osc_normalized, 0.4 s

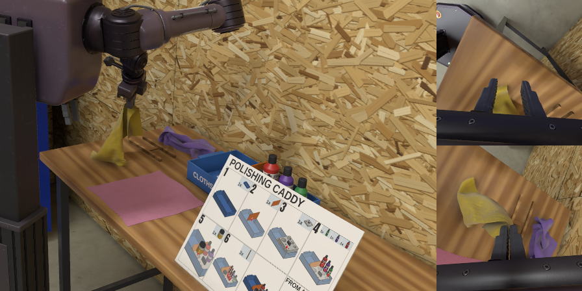R 437 -49 206, 41 26 -87, 90 -1 43, 2. L 422 166 111, 0 -17 -98, 100 0 0, 35. Base. Camera -1156 -913 846, 87 30 -39, 36 -93 8

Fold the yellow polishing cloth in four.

[0.000, 0.002, 0.000, 0.000, 0.000, 0.000, 1.00, 0.000, 0.000, 0.000, 0.000, 0.000, 0.000, 0.36, 0.000, 0.000, 0.000]
